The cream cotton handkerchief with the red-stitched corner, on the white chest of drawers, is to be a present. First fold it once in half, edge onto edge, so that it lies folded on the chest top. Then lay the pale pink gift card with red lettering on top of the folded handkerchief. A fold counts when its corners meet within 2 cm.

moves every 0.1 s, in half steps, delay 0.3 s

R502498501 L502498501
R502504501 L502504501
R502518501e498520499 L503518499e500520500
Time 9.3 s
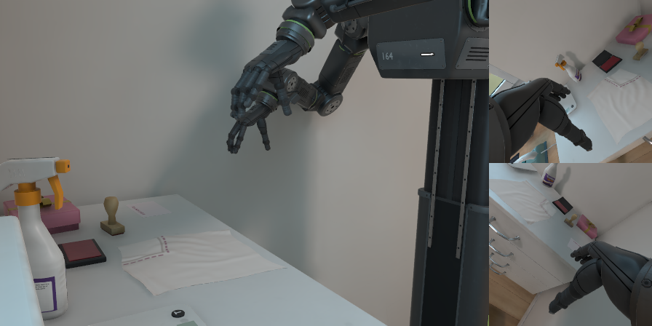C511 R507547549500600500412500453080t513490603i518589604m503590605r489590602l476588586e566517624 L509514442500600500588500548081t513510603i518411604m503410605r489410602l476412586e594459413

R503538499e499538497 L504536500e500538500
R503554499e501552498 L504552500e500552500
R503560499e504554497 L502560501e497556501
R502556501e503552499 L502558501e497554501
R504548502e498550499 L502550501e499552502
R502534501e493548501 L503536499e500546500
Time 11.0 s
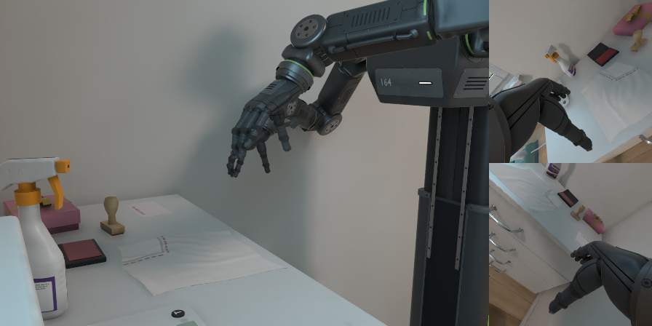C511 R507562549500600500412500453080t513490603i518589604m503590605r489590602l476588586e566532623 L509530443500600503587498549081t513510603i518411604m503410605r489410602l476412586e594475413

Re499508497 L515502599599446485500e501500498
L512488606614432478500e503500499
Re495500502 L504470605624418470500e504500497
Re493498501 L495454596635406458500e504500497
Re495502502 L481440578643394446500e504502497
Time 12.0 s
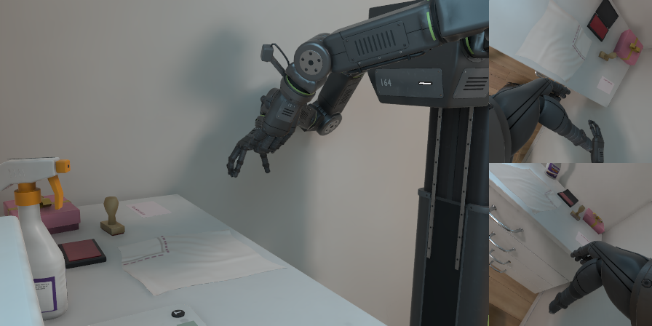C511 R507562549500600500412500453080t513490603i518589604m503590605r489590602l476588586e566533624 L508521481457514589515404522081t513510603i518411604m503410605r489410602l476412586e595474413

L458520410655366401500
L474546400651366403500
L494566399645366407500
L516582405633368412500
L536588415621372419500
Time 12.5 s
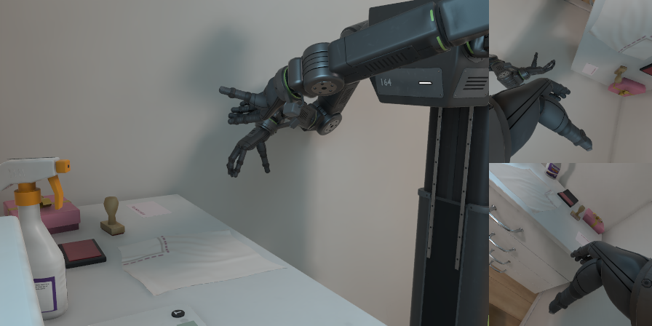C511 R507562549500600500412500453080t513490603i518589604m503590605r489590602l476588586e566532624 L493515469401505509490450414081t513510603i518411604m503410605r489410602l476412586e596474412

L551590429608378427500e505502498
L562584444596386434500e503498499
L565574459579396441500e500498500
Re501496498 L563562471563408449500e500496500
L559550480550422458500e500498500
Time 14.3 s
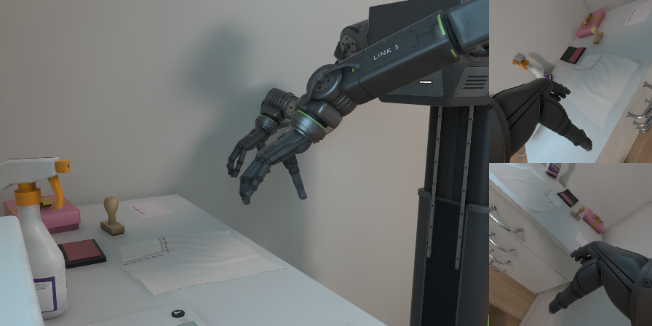C511 R507562549500600500412500453080t513490603i518589604m503590605r489590602l476588586e566532623 L515550442502600500599498512081t513510603i518411604m503410605r489410602l476412586e598474412

L502498501
hold
Rt500501500i500499500m500499500r500499500l500499500 Lt500499500i500501500m500501500r500501500l500501500
R499500488500498500500t500506501i500494501m500493500r500493500l500495503e479502496 L502504501t500494501i500506501m500507500r500507500l500505503
R495502470500494500500t500511501i500489501m500488500r500488500l500492504e459500493 L504512502t500489501i500511501m500512500r500512500l500508504
R488506447500490500500t500515501i500486501m500488500r500488500e441504475 L504522500t500485501i500514501m500512500r500512500
R482508428500486500500t500513500i500488500m500488500r500488500l501493503e427504462 L504532500t500487500i500512500m500512500r500512500l501507503
R479510416500484500500t500511500i500489500m500488500r500488500l501492502e429512445 L506538501t500488500i500511500m500512500r500512500l501508502
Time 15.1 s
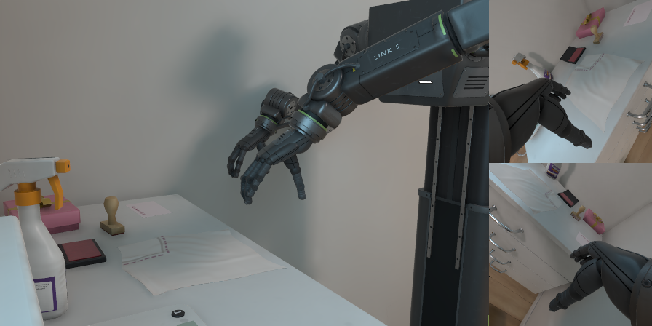C511 R507562548500600500412500452079t513493604i518585605m503585605r490585602l476585587e566532623 L515550442502600500599498512079t513507604i518415605m503415605r490414602l476415587e598475412

R478510411500484500500t500511500i500489500m500488500r500488500l500490502 L506540501t500489500i500511500m500512500r500512500l500510502
R478508409500482500500t500505500i500495500m500495500r500495500l500491501 L507538499t500495500i500505500m500505500r500505500
R478508409500482500500t500504500i500496500m500495500r500496500 L507540499t500496500i500505500m500505500r500505500l500505500
R478508409500482500500t500499500m500499500l500496500 L506540501t500500499i500502500m500501500l500505500
R478510409500482500500t500508499i500494499m500497499l500497500 L506540501t500491499i500506499m500503499
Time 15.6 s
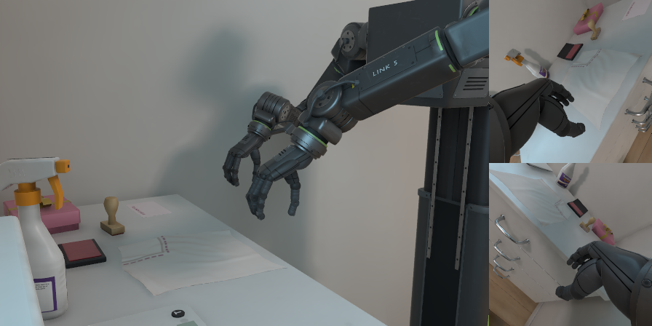C511 R502564531501600501418501443040t513512605i518565606m503566605r490566602l477571592e552534615 L516558442502600500599498512041t513487605i518435606m503434605r490434602l477429592e597479412

R478512409500484500500t500502500i500499500m500499500r500499500l500499500 L505540503t500498500i500501500m500501500e489522508
R478516409500484500500t500507499i500496499m500497499l500499500 L506538501t500493499i500504499m500503499
R480522410498486499500t500499500i500502500m500500501 L504540500t500503500i500498500m500500501
R481528412497486501500 L504540502
R481534421499490502500m500501500 L504538502
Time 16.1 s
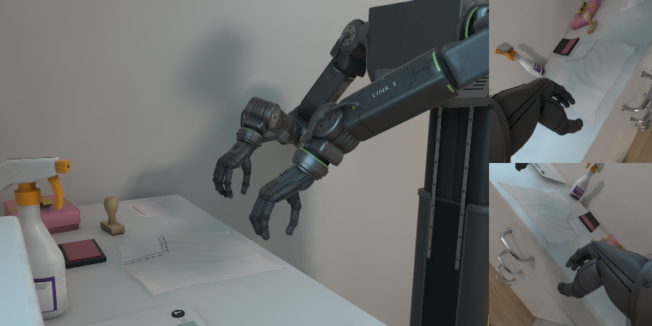C511 R497567512501600502426502433032t513517604i518561605m503563605r490564602l477566592e543539597 L516567442502600500599498512031t513482604i518439605m503437605r490437602l477435592e596484413

R483540431499494502500 L504534502
R487538446500496500500t500499500 L504528502
R491534460 L504522502
R495522478 L504512502
hold
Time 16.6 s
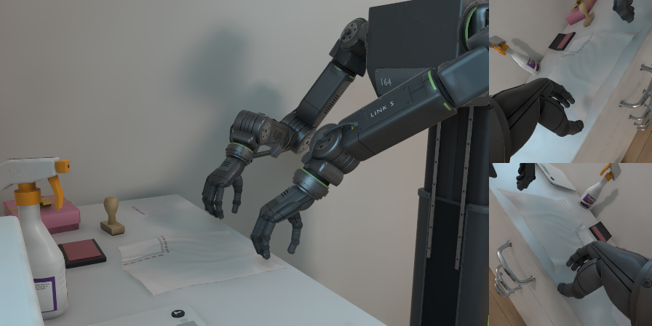C511 R493574494501600502431502427033t513517604i518563605m503563605r490563602l477565592e539540580 L517575442502600500599498512034t513484604i518438605m503437606r490437602l477435592e595490414

R501504498
hold
hold
R502498501
hold
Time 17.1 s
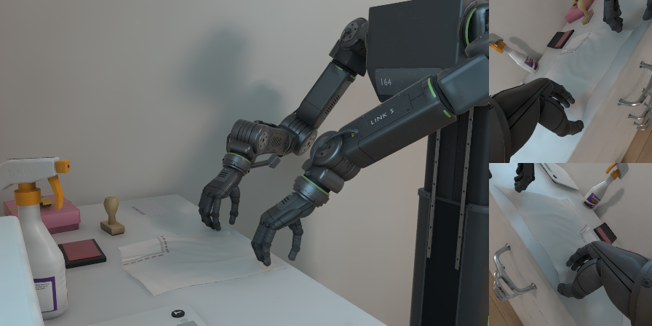C511 R492578490501600502432502427033t513516604i518563605m503563605r490563602l477565592e539541574 L517577442502600500599498512034t513484604i518438605m503437606r490437602l477435592e595492414

hold
R503496504
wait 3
R504508502 L503508504
R504516502 L504518504
R504518502 L504520504
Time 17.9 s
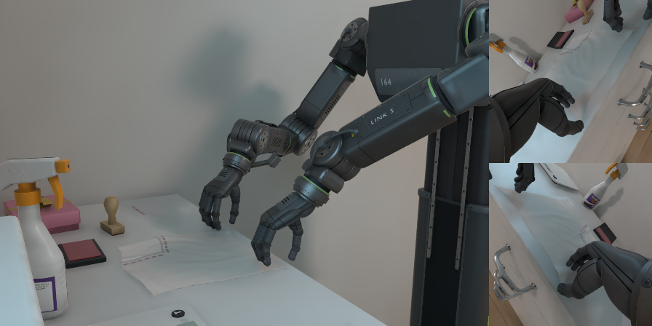C511 R492578490501600502432502427033t513516604i518563605m503563605r490563602l477565592e539541574 L517577442502600500599498512034t513484604i518438605m503437606r490437602l477435592e595492414

R503514504 L503514504
R504508504 L506508505
R510506507 L513506506
R518506509m500500501 L520506510
R527506513 L527506513
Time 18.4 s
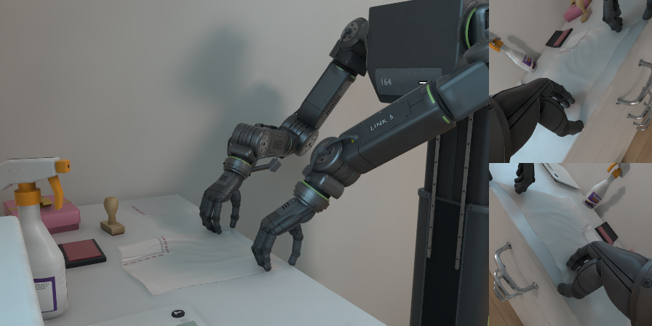C511 R492580490501600501432502427034t513516604i518563605m503563605r490563602l477565592e540541574 L517580443501600500599499512034t513484604i518438605m503438605r490437602l477435592e595494415

R534506517 L534506517e513502493
R537506521i500498501 L538506519
R533506519 L534506517
R526506515500500500500 L529504514
R519500512493498505500 L522498509500498509500
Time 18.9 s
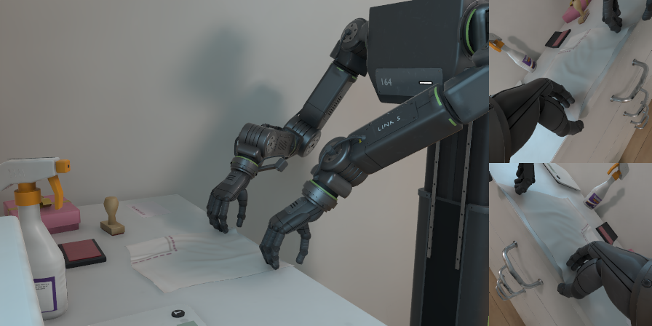C511 R496580492500600501432501427034t513516604i517563605m503563605r490563602l477565592e542542577 L522580445501600500599499512034t513484604i518437605m503437605r490437602l477435592e598495414

R515494510484498514500i501497499 L517492506498498521500
R513494504476500521500m500499500 L512492508496500534500
R513496500471500528500 L508496511495500542500
R514504498467500530500i500501500 L507504513494500544500
R515512496466500532500 L506512514495500547500
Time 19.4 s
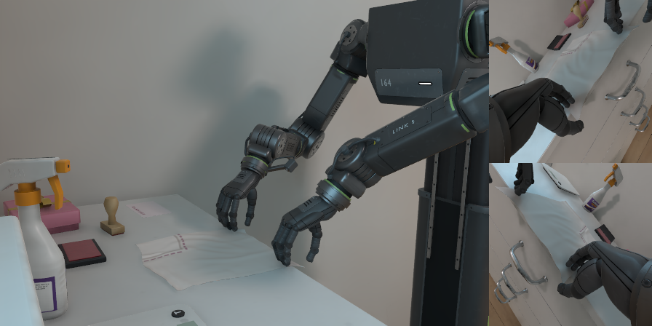C511 R500580494495600495432493427033t513516604i518561605m503563606r490563602l477565592e546544583 L526580447494600499599507513035t513484604i518437605m503437606r490437602l477435592e603497412

R514516498466500532500 L504516513494500548500e547568519
R513518497466500532500 L504518511494500548500
R508516497466500532500 L503518508494500548500
R504516497466500532500 L500516504495500547500
R496514496466498532500 L496514500496500545500
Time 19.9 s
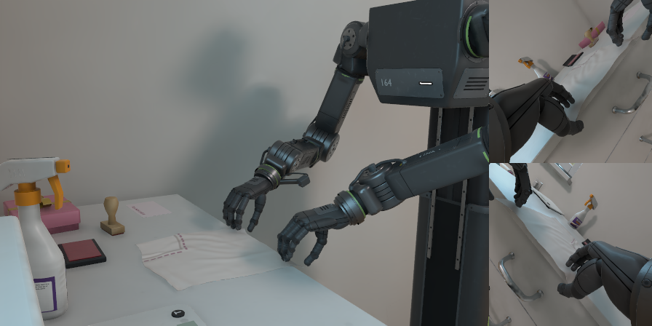C511 R502581493473592472437461433033t513516604i518562605m503562606r490563602l477565592e558548590 L526581450462592495591539512034t513484604i518438605m503437606r490437602l477435592e614510413

R491512496470498530500 L488510496495500542500
R486506493479500521500 L484502492496500531500
R481496493487500512500 L480496490497500519500
R483486494 L484484492
R490476497 L490476497
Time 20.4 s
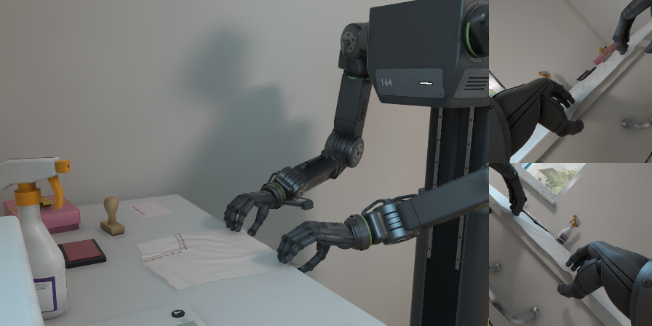C511 R501583491455574451450433445033t513516604i518562605m503562606r490563602l477565592e575553585 L524584449434575491574567510035t513484604i518438605m503437606r490437602l477435592e620523419

R496470498 L496468500e497484487
R500466500 L499468502
R500476500 L502476501
hold
hold
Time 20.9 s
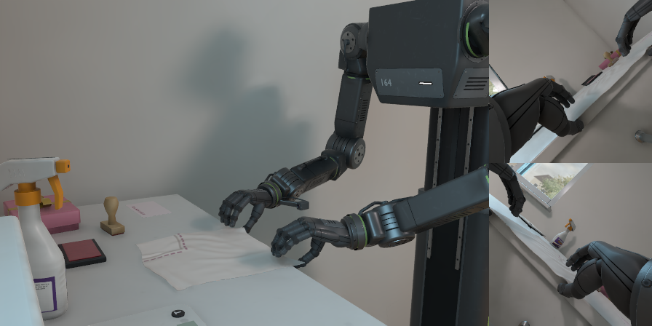C511 R498580490452571448452430447033t513516604i518562605m503562606r490563602l477565592e576553582 L521580448430571491570571510035t513484604i518438605m503437606r490437602l477435592e620523420

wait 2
Rt500504500i500495500m500494500r500495500l500496500 Lt500496500i500504500m500506499r500505500l500504500
R501498503
Rt500504500i500495500m500494500r500495500l500496500 Li500504500m500506499r500505500l500504500
Rt500503500i500495500m500494500r500495500l500496500 Lt500497500i500504500m500505500r500505500l500505500
R502498501t500503500i500495500m500494500r500495500l500495500 Li500504500m500504500r500505500l500505500
